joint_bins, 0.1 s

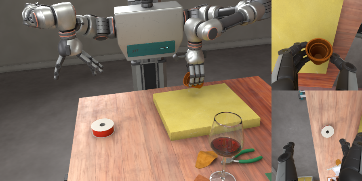R joints 125 48 -115 78 -68 97 116, 574 -345 247, 0 0 -100, 0 100 0, 126, tips 0 -76 145, 23 103 129, 0 74 147, -23 103 129. L joints 109 38 -105 106 -74 81 -109, 470 144 121, -2 -4 -100, -100 -10 2, 52, tips 0 40 145, 23 -32 147, 0 -29 147, -23 -23 146. Torso joints 688. Camera 1636 -146 687, -89 2 -45, 7 99 -8

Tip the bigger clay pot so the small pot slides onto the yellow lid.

128 128 128 128 128 128 128 255 128 128 128 128 128 128 128 128 128 128 128 128 129 126 124 128 126 128 130 75 128 128 128 128 128 128 128 128 128 128 128 128 128
